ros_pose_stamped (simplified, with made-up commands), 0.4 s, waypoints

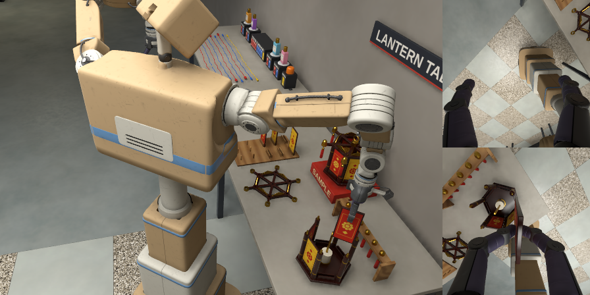R 111 -594 375, -3 0 -100, -100 1 3, 0, tips 0 -6 145, 0 10 146. L 351 280 572, 0 0 -100, 0 -100 0, 126, tips 0 75 146, 0 -74 147. Base. Camera -756 -540 1231, 71 33 -62, 44 -90 2
right_pose: {position: {x: 0.1112, y: -0.5945, z: 0.3752}, orientation: {x: 0.703, y: -0.711, z: -0.011, w: 0.010}}
right_gripper: {position: 0.0000}
right_thumb: {thumb_x: 0.0000, thumb_y: -0.0060, thumb_z: 0.1450}
right_index: {index_x: 0.0000, index_y: 0.0101, index_z: 0.1456}
left_pose: {position: {x: 0.3513, y: 0.2799, z: 0.5718}, orientation: {x: -1.000, y: 0.000, z: 0.001, w: 0.001}}
left_gripper: {position: 0.1261}
left_thumb: {thumb_x: 0.0000, thumb_y: 0.0746, thumb_z: 0.1460}
left_index: {index_x: 0.0000, index_y: -0.0740, index_z: 0.1466}
base: {forward: 0.0000, left: 0.0000, turn_left: 0.000}

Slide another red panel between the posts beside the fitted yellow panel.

right_pose: {position: {x: 0.0927, y: -0.5916, z: 0.2176}, orientation: {x: 0.806, y: -0.592, z: -0.013, w: 0.013}}
right_thumb: {thumb_x: 0.0000, thumb_y: 0.0125, thumb_z: 0.1341}
right_index: {index_x: 0.0000, index_y: -0.0197, index_z: 0.1286}
left_pose: {position: {x: 0.3517, y: 0.2794, z: 0.5718}, orientation: {x: -1.000, y: 0.000, z: 0.001, w: 0.001}}
base: {forward: -0.0001, left: -0.0001, turn_left: 0.000}
